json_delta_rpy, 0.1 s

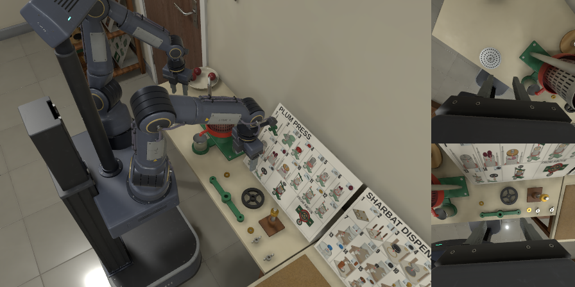R 359 -305 242, 0 0 -100, -1 -100 0, 74. L 353 156 187, 1 0 -100, 54 -84 1, 43. Base. Camera -111 -887 1236, 33 54 -78, 85 -53 -1

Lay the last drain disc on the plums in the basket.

{"left": {"position": {"x": -5.4, "y": 11.6, "z": -18.8}, "rotation": {"roll": -0.1, "pitch": -0.1, "yaw": -2.9}}}
